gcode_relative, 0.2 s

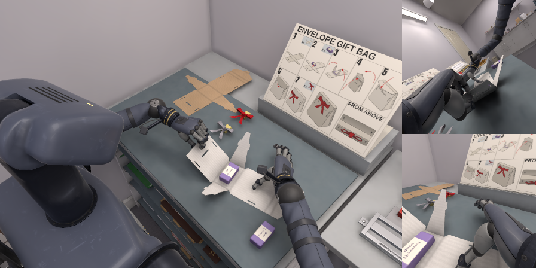R 588 -34 829, 9 66 -74, 96 14 23, 96, tips 14 -37 106, 21 129 107, 4 131 108, -13 131 104, -31 124 85. L 481 147 885, 9 -64 -77, -11 76 -64, 0, tips 18 -37 107, 19 -52 108, 6 -43 74, -10 -40 66, -22 -39 60. Base. Camera 32 -340 1652, 47 51 -72, 68 -73 -7

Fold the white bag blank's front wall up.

T1 M100 (thumb) 0.9 -0.1 -0.5
T2 G91 G1 X2.2 Y-13.9 Z11.7 A4.9 B0.7 C0.8 S0.0
T2 M100 (thumb) 0.1 1.8 0.0
T2 M100 (index) 1.0 1.4 -0.8
